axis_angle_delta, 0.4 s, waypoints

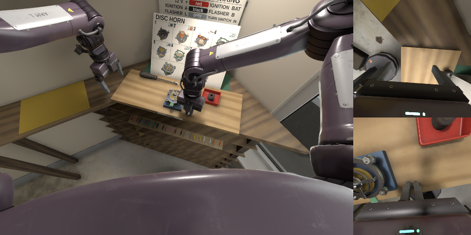R 469 -97 31, 0 0 -100, -50 -86 0, 9. L 625 247 114, 0 0 -100, 92 -40 0, 110. Base. Camera 124 -5 589, 50 -5 -86, -9 -100 0

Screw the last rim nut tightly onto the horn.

right position: 0.0 0.0 3.0; rotation: 0.00 0.01 1.00 17.5; gripper: 0.0
left position: 0.0 0.1 0.0; rotation: -0.36 0.28 -0.89 0.5
base: 0.0 0.0 0.0
